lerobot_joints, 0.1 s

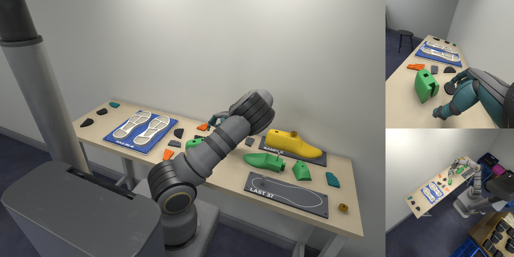R joints 45 50 50 84 7 66 -66, 487 41 105, -36 17 -92, 42 91 0, 42, tips 13 2 105, 13 75 106, 5 37 62. Torso joints 508. Base. Camera -261 -204 662, 75 35 -57, 43 -91 1
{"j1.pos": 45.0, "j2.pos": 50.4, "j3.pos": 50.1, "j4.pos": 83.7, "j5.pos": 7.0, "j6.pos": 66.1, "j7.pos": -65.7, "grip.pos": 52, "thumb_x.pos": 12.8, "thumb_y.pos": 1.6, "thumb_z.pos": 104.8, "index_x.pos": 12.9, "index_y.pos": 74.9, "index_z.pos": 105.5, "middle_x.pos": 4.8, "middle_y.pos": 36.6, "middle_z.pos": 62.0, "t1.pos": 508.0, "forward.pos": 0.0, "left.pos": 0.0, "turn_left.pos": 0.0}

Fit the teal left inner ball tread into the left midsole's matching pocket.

{"j1.pos": 58.1, "j2.pos": 42.6, "j3.pos": 49.6, "j4.pos": 93.5, "j5.pos": 13.0, "j6.pos": 54.1, "j7.pos": -63.2, "grip.pos": 51, "thumb_x.pos": 12.8, "thumb_y.pos": 2.6, "thumb_z.pos": 104.3, "index_x.pos": 12.9, "index_y.pos": 76.5, "index_z.pos": 105.0, "middle_x.pos": 5.8, "middle_y.pos": 36.6, "middle_z.pos": 62.4, "t1.pos": 508.0, "forward.pos": 0.0, "left.pos": 0.1, "turn_left.pos": 0.0}
